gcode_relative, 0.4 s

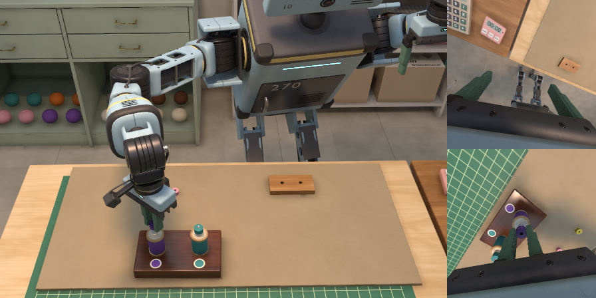R 584 -494 138, -1 -1 -100, -76 -64 1, 19. L 422 181 360, 0 0 -100, 0 -100 0, 110. Base. Camera 1319 -475 996, -73 14 -67, 19 98 0

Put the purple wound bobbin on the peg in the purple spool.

T1 G91 G1 X0.0 Y0.5 Z-15.8 A0.0 B0.0 C0.0 S9.6
